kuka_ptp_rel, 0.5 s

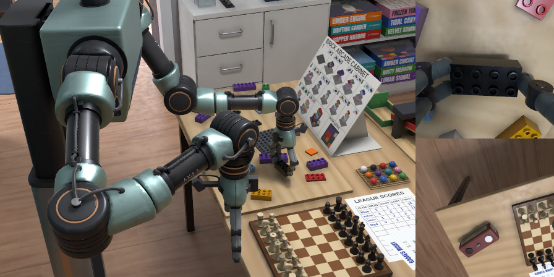R joints -4 73 133 75 -99 -49, 350 -361 326, 0 0 -100, 0 100 0, 126, tips 0 -75 146, 12 74 147, -12 74 147. L joints 21 -1 68 -1 -89 116, 532 229 61, 0 0 -100, 44 -90 0, 57, tips 0 38 145, 12 -37 146, -12 -37 146. Torso joints 767. Base. Camera 318 -1230 1107, -2 84 -54, 100 0 -3

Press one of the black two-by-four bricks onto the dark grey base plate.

R: PTP_REL {A1 -0.13, A2 0.26, A3 -0.08, A4 0.12, A5 0.29, A6 -0.04}
L: PTP_REL {A1 -1.63, A2 13.46, A3 2.82, A4 12.81, A5 -1.82, A6 -5.65}
L: GRIP(42.9)
